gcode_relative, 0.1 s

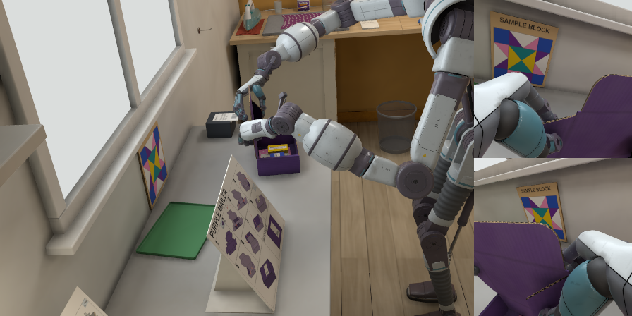R 742 -48 993, -21 65 -73, 95 31 1, 46, tips 21 24 153, 30 91 155, 5 91 154. L 714 166 997, 13 -69 -71, -98 -19 0, 0, tips 22 -48 153, 31 -65 155, 6 -67 154. Base. Camera 397 1988 1941, 18 -86 -48, -98 -15 -11

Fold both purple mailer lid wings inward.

T1 G91 G1 X0.0 Y0.0 Z0.0 A0.0 B0.0 C-0.6 S40.7
T1 M100 (index) 0.0 -1.1 0.0
